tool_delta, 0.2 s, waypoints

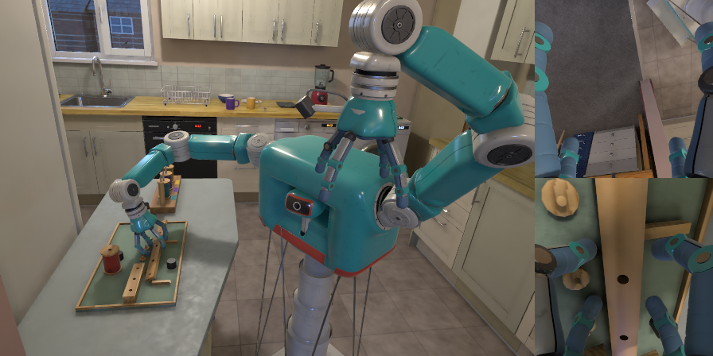R -338 673 959, 36 93 5, 75 -26 -60, 61, tips 0 -37 123, 37 0 123, 0 37 123, -37 0 123. L 144 199 464, 0 100 0, -64 0 77, 126, tips 0 73 123, 73 0 123, 0 -73 123, -73 0 123. Base. Camera 703, 2 39 92, 100 -5 0

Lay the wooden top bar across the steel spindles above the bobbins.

R500500501500500500499t500502500i498500500m500498500r502500500 L500500500 B500500500
